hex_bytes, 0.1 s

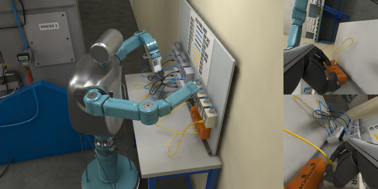R 277 1039 1258, 36 93 7, -18 0 98, 2, tips 19 35 106, 19 58 107, 6 45 63. L 118 978 1432, 50 86 -6, 11 0 99, 12, tips 18 -28 107, 18 -66 107, 7 -44 74. Base. Camera 1245, -1 61 79, 100 2 0

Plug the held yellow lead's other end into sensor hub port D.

7D87F480B8028037F5FE7800800800800800800800800800800800800800800800E0A800800800800800800800800800800800800
